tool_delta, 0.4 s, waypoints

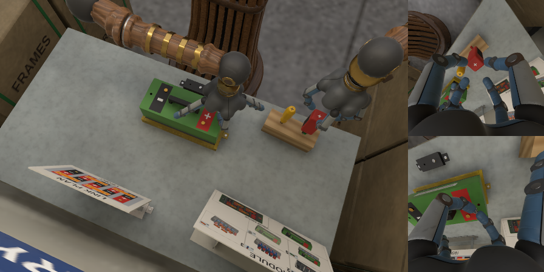R 54 910 377, -7 100 1, 13 2 -99, 8, tips 0 -14 162, 141 0 162, 0 13 162, -140 0 163. L 362 806 340, 0 100 0, 89 0 -45, 57, tips 0 38 178, 38 0 178, 0 -38 178, -38 0 178. Base. Camera 1897, 0 95 31, 100 0 0

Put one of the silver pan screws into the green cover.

R498511510498500500499t500500500i501500499m500499500r497500498 L501499500500500500501t500500500i500500500m500500500r500500500 B500500500
